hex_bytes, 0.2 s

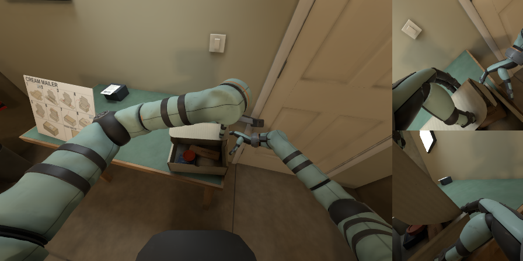R 131 489 352, -83 42 -36, -40 0 92, 81, tips 13 -11 103, 17 89 104, 3 90 105. L 86 335 312, 0 100 -1, -10 -1 -99, 51, tips 13 -7 104, 18 -71 105, 3 -71 105. Base. Head 0 40. Camera 555, 0 74 67, 100 0 0

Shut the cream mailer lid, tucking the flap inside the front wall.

8008008008008008000088008008008008008008008008008088A98A29208108485FD800800800800800800800800800800800800800800
